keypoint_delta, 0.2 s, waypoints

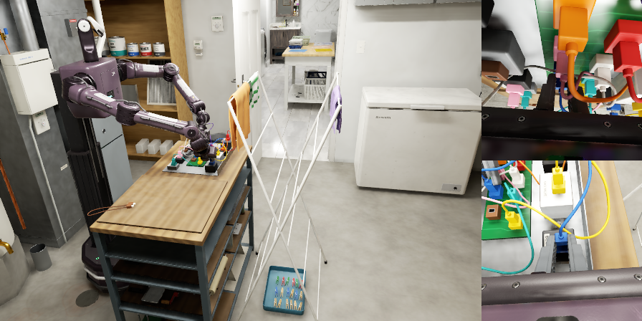R -186 765 1646, 17 71 68, 97 -2 -23, 15. L -283 802 1831, -16 73 -67, 97 0 -23, 15. Base. Camera 848, -2 43 90, 100 4 0

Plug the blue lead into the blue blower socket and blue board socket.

R501508504512502494484503501 L498511496485504508514504500 B500500500
